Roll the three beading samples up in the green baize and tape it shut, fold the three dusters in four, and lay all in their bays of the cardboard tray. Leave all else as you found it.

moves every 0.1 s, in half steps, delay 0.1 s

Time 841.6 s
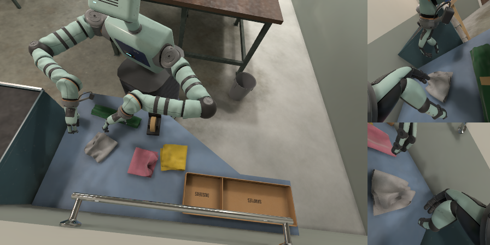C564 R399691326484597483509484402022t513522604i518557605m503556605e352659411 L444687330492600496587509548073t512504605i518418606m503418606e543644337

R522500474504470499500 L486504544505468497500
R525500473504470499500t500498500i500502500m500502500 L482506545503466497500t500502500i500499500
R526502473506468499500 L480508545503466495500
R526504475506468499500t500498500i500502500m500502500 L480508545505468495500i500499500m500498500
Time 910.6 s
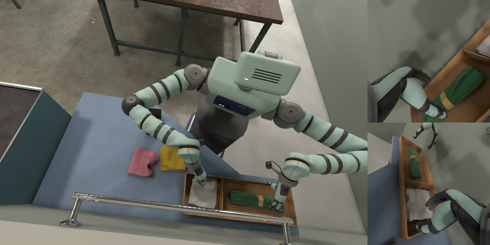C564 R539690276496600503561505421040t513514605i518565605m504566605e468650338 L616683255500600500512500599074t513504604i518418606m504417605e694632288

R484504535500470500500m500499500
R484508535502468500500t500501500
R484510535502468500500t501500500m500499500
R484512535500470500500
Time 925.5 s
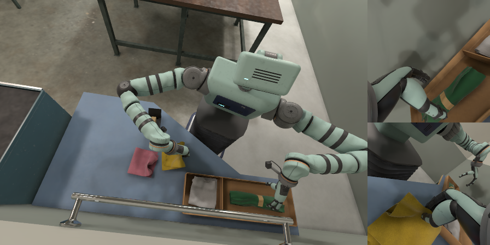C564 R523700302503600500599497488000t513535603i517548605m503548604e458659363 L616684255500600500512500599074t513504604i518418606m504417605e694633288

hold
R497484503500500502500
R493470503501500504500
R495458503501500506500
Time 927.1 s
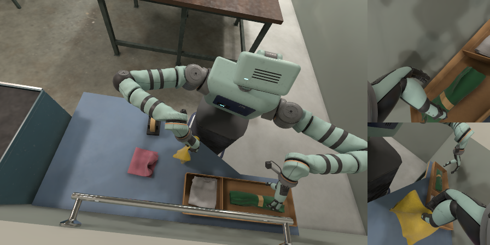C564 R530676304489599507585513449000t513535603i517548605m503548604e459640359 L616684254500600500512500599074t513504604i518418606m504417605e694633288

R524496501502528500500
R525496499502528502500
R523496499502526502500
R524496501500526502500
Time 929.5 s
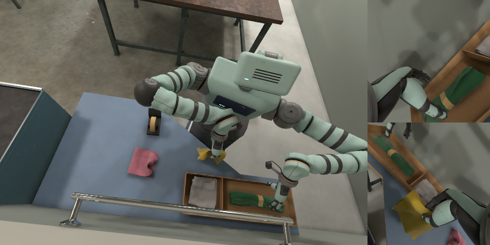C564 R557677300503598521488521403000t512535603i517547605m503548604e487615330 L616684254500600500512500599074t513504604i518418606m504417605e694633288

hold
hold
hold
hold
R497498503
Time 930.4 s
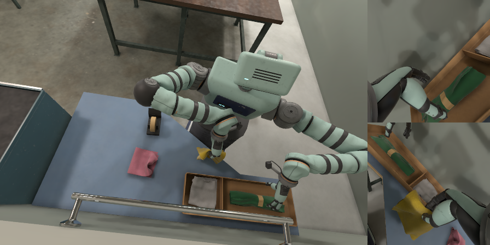C564 R557678301503598521488521403000t512535603i517547605m503548604e487615330 L616684254500600500512500599074t513504604i518418606m504417605e694633288

hold
hold
hold
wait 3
R500500492
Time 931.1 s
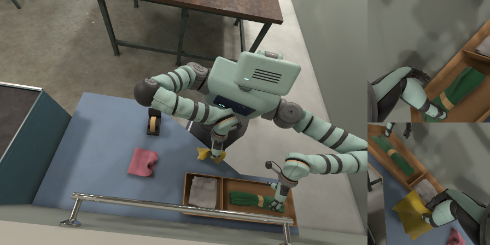C564 R557678301503598521488521403000t512535603i517547605m503548604e487615330 L616684254500600500512500599074t513504604i518418606m504417605e694633288

R499506479
R497510469
R496514462
R497516460
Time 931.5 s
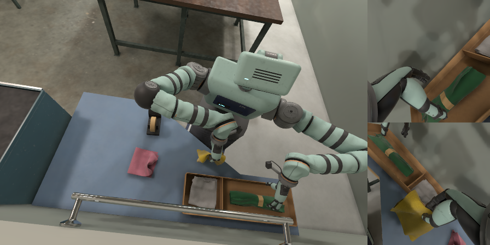C564 R557679296503598521488521403000t512535603i517547605m503548604e487617329 L616684254500600500512500599074t513504604i518418606m504417605e694633288

R497516458
R497516460
R497516460
R497518460
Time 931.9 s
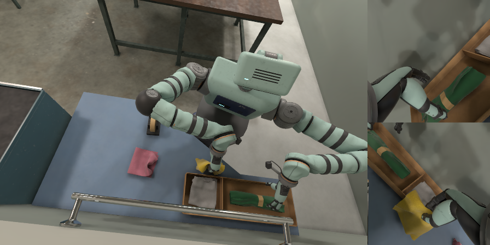C564 R556683286502598521488521403000t512535603i517547605m503548604e488622325 L616684254500600500512500599074t513504604i518418606m504417605e694633288

R497520460
R495520460
R495518460
R496518462
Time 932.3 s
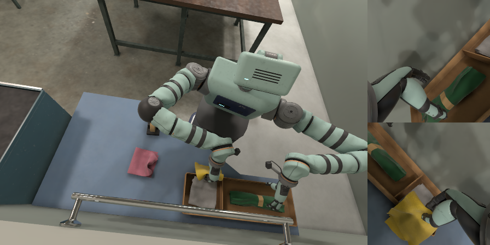C564 R555688276502598521488521403000t512535603i517547605m503548604e490628321 L616684254500600500512500599074t513504604i518418606m504417605e694633288

R496518462496500501500
R494518462494500501500
R496520462
R496522462494500499500
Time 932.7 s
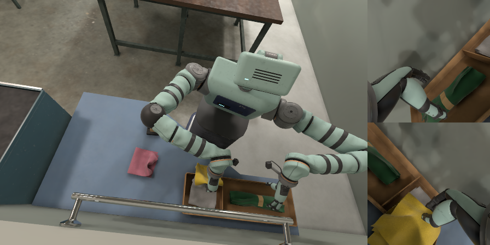C564 R554693267502598520488520403000t512535603i517547605m503548604e492634318 L616684254500600500512500599074t513504604i518418606m504417605e694633288

R494520462494500501500
R494520462492500500500
R496522464490500500500
R493522466489500502500
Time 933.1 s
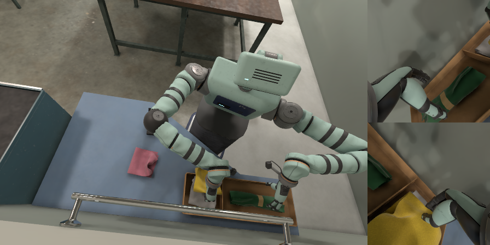C564 R553699258502599516488516402000t512535603i517547605m503548604e494640316 L616684254500600500512500599074t513504604i518418606m504417605e694633288

R493522466491500502500
R496518472492500500500
R498510483
R499502494 L499496504
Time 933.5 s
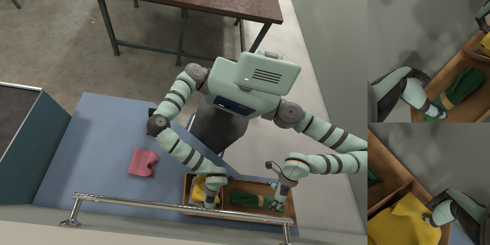C564 R552704249501599510488510401000t512535603i517547605m503548604e496645314 L616684254500600500512500599074t513504604i518418606m504417605e694633288

hold
R499496504498500500500
hold
hold
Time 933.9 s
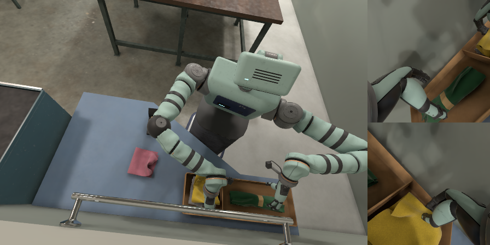C564 R552705248501600509488509401000t512535603i517547605m503548604e496646314 L616684255500600500512500599074t513504604i518418606m504417605e694632288

R498500498496500501500
R499504496492500500500
R497508493487500501500
R497510493485500503500
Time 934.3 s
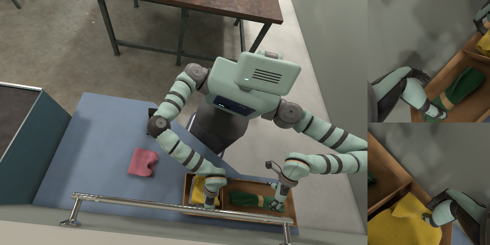C564 R552705247501600506488506401000t512535603i517547605m503548604e496647314 L616684255500600500512500599074t513504604i518418606m504417605e694633288

R497512493483500502500
R497512493484500500500
R499510496484500500500
R498512498483500502500
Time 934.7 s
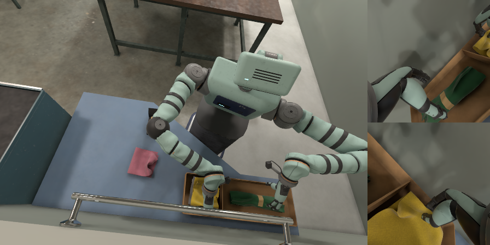C564 R552709245499600494488494401000t512535603i517547605m503548604e495650314 L616684255500600500512500599074t513504604i518418606m504417605e694633288

R500508498485500501500
R500504500490500500500
R500502502494500501500
hold
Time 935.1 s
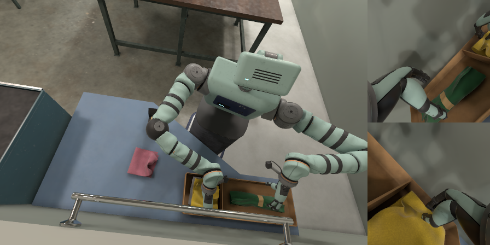C564 R552711244498599484488484402000t512535603i517547605m503548604e495654315 L616684255500600500512500599074t513504604i518418606m504417605e694633288

hold
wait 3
R497496503
hold
hold
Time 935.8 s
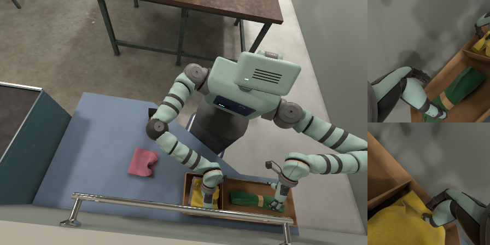C564 R552711244498598483488483402000t512535603i517547605m503548604e494654315 L616684255500600500512500599074t513504604i518418606m504417605e694633288

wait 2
R499496504502500500500
Rt501505499i500495498m500498500
R499496504502500498500t501497501i500501500m500502501
Rt500492502i500505501m500505501
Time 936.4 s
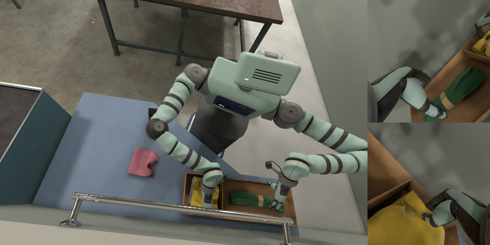C564 R552711244498599484488484402001t512535603i517548605m503548605e495654315 L616684255500600500512500599074t513504604i518418606m504417605e694633288

R499496506502500500500m500504500
R499496506502500500500t500490501i500507500m500506500
R499494504502500498500t500496500i500502500m500501500
R499494504504500499500t500493500i500506500m500506500
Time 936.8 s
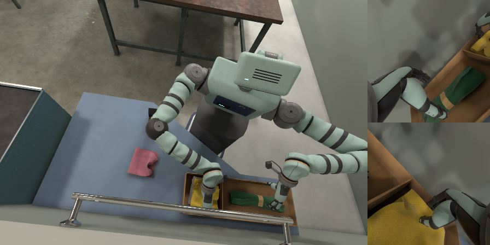C564 R552711244498599486488486402016t512525605i517554605m503554605e494653315 L616684255500600500512500599074t513504604i518418606m504417605e694633288

R501494506504500501500t500498500i500502500m500502500
R501490506504500501500t500493500i500507500m500507500
R499488506504500499500t500498500i500502500m500502500
R499486504504500499500t500493500i500506500m500506500
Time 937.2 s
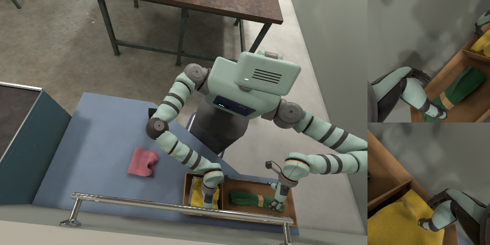C564 R552710245498599489488489401026t512520605i517559605m503559605e495652315 L616684255500600500512500599074t513504604i518418606m504417605e694633288

R501482504506500499500t500498500i500501500m500501500
R501468506509500498500t500493500i500506500m500506500
R500458508509500498500i500506500m500506500
R499458512508500500500
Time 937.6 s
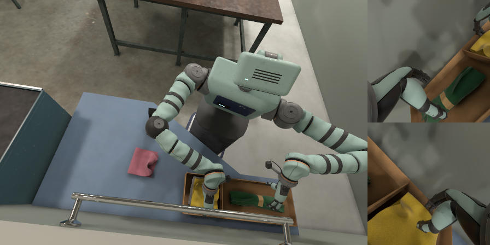C564 R552705246500600495488495401036t512515605i517563606m503564605e495649315 L616684255500600500512500599074t513504604i518418606m504417605e694633288

R499458514t501499500i500501500m500501500
R498460520504500499500
R499462524504500499500
R499470522504500501500
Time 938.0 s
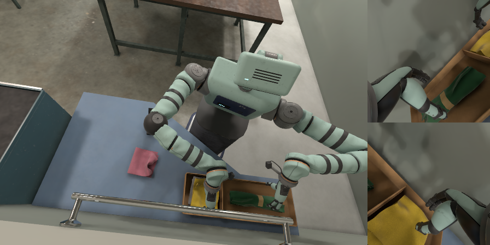C564 R552697250500600499488499401041t513513605i517566606m503566605e493643316 L616684255500600500512500599074t513504604i518418606m504417605e694633288

R498478518
hold
R499494504
hold
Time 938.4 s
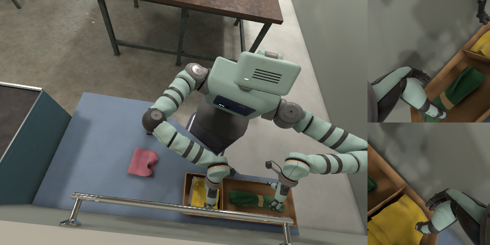C564 R552693252500600500488500401041t513513605i517566606m503566605e492639317 L616684255500600500512500599074t513504604i518418606m504417605e694633288

hold
R501498506500494500500
R500500508500484500500t500498500i500501500m500501500
R500502510500476500500
R501504513500470498500t500498500i500502500m500502500
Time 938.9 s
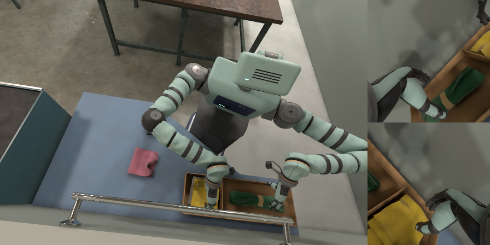C564 R552693253499600500494500400041t513513605i517566606m503566605e491640318 L616684255500600500512500599074t513504604i518418606m504417605e694633288

R501504513500468498500
R499502512500468500500t500498500i500503500m500503500
R501504513500468500500
R501504513500470500500t500498500
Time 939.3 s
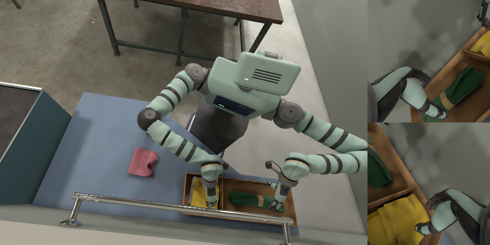C564 R552695255500600500518500402045t513511605i517568606m503568605e487644320 L616684255500600500512500599074t513504604i518418606m504417605e694633288

R501504513500470500500t500498500i500501500m500501500
R502506511500468498500t500497500i500502500m500502500
R500504508500468498500t500498500
R500504508500468500500t500498500i500503500m500503500
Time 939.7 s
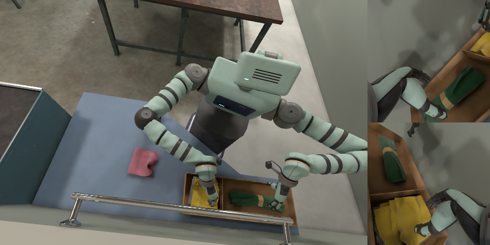C564 R553696257500600500541500409050t513508605i517570606m503570605e483647322 L616684255500600500512500599074t513504604i518418606m504417605e694633288

R502504509500468500500e495510503
R500506508500468500500t500497500i500502500m500502500
R500506508500468500500t500498500
R503504507500470498500t500497500i500502500m500502500
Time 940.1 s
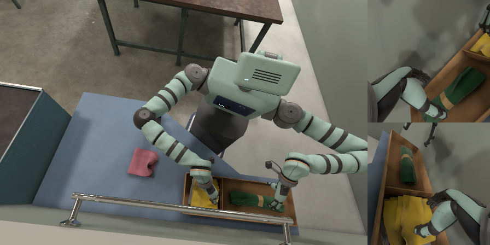C564 R553698258499600500563501422054t513506605i517573606m503573605e482650323 L616684255500600500512500599074t513504604i518418606m504417605e694633288

R503506507500470498500
R503506507500468500500t500498500i500503500m500503500
R501506506500468500500t500498500i500502500
R501504506498468500500t500498500i500502500m501502500
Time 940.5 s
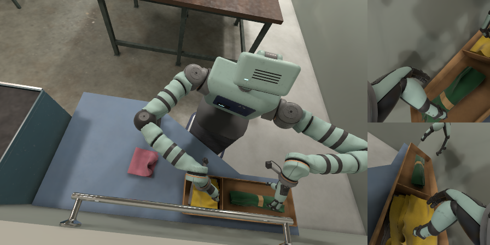C564 R554700259500600501580500439059t513504605i517575606m503575605e482654323 L616684255500600500512500599074t513504604i518418606m504417605e694633288

R501506506500468500500t500498500
R501508506500468500500t500497500i500502500m500502500
R501508504500468500500t500498500
R501508504500470500500t500498500i500502500m500502500
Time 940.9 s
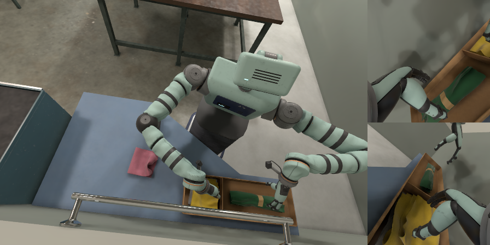C564 R554702260500600500592500461064t512501605i518577606m504577605e484658322 L616684255500600500512500599074t513504604i518418606m504417605e694633288

R501510504500472500500m500502500
R501512504500474500500
R499514504500484500500
R499518504500492500500
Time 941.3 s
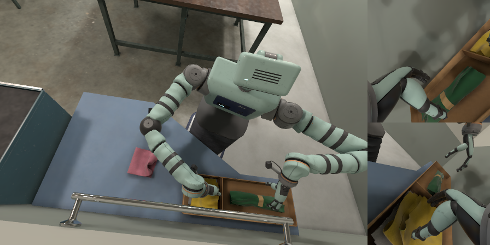C564 R555705261500600500598500483067t512499605i518579606m503580605e488662320 L616684255500600500512500599074t513504604i518418606m504417605e694633288

R499522504
R499522504498498502500
R499518504
R500512502500498500500
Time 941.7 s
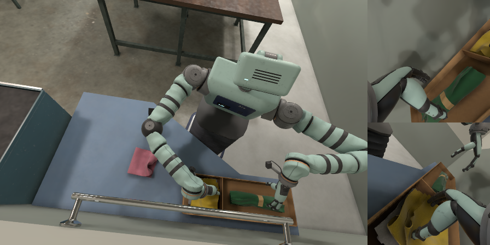C564 R555710261500600500599500487068t512499605i518579606m503580605e488666320 L616684255500600500512500599074t513504604i518418606m504417605e694633288

R500504502
hold
hold
R499498506
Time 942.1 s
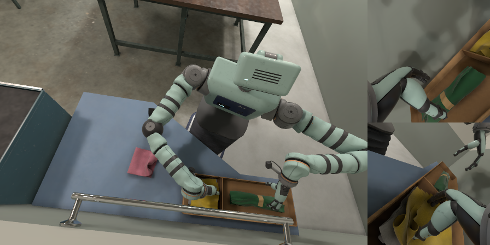C564 R555712261500600500599500488068t512499605i518579606m503580605e489667320 L616684255500600500512500599074t513504604i518418606m504417605e694633288

R500498508
R500498510
R499498514
R500498516
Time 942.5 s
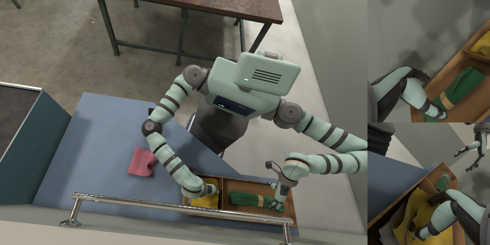C564 R555713262500600500599500488068t512499605i517579606m503580605e488667321 L616684255500600500512500599074t513504604i518418606m504417605e694633288

R501498515i500501499
R502498511
R500498508
Ri501501500
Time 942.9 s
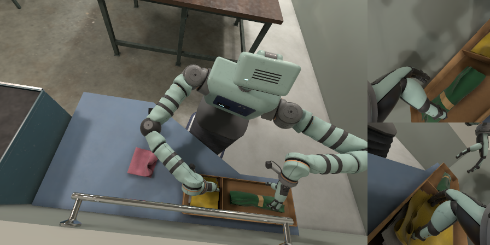C564 R555713264500600500599500488068t512499605i517580605m503580605e487667322 L616684255500600500512500599074t513504604i518418606m504417605e694633288

hold
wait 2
R501496504501500504500i500499500
R501494506501500506500
R500494508501500506500i500499501
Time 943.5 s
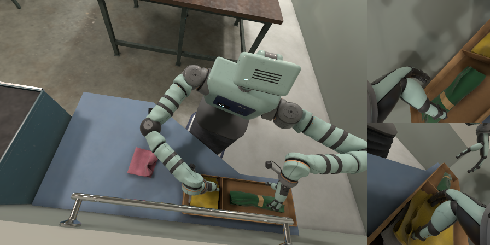C564 R555713265498600500599502488068t512499605i518580605m503580605e487667322 L616684255500600500512500599074t513504604i518418606m504417605e694633288

R500496510501500506500
R500496510
R502498511
R501498513
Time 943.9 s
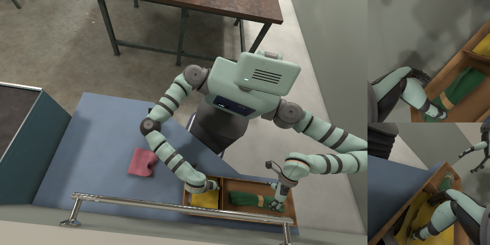C564 R555712266495600501599506488068t512499605i518580606m503580605e487665321 L616684255500600500512500599074t513504604i518418606m504417605e694633288

R499498512
R500498510
Ri500500499
hold
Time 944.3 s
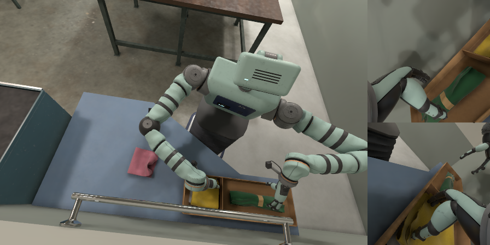C564 R556712268495600501599505488068t512499605i518579606m503580605e486665322 L616684255500600500512500599074t513504604i518418606m504417605e694633288

R499498504
Ri500501500
hold
Rm500499500
R500496502
R500488502
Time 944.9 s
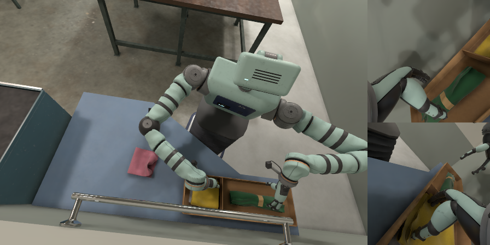C564 R556712268495600501599505488068t512499605i517580605m503580605e486665322 L616684255500600500512500599074t513504604i518418606m504417605e694633288

R500480500498500498500
R497472493499500496500e501486496
R495468485499500496500m500501500
R492470461499500496500
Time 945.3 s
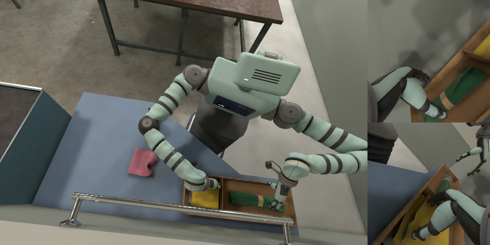C564 R555708267497600500599503488068t512499605i518580605m503579605e485663322 L616684255500600500512500599074t513504604i518418606m504417605e694633288

R489476440499500496500
R489488432
R489498432498500498500
R491510447
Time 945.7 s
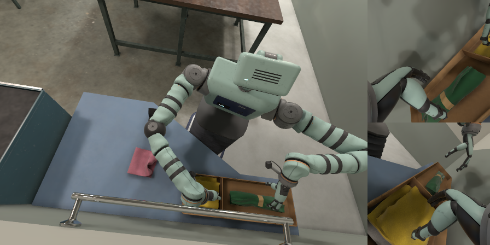C564 R553704253499600501599501488068t512499605i518580605m503580605e492661317 L616684255500600500512500599074t513504604i518418606m504417605e694633288

R494518462
R496518481
R497518495
R498518500
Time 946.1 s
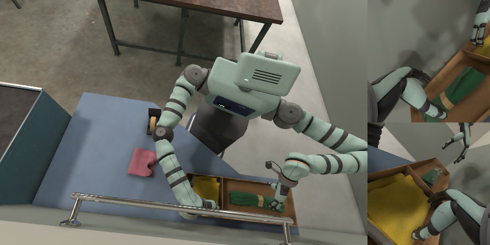C564 R552709246500600500599500488068t512499605i518580605m503580605e500663313 L616684255500600500512500599074t513504604i518418606m504417605e694633288

R500518502
R499514504
R499508504
R500504502
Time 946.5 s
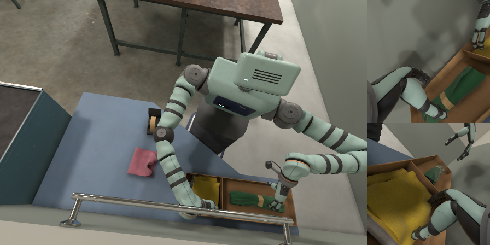C564 R552713245500600500599500488068t512499605i518580605m503580605e501666313 L616684255500600500512500599074t513504604i518418606m504417605e694633288

hold
Rt501500500
R499498504i500499500m500499500
hold
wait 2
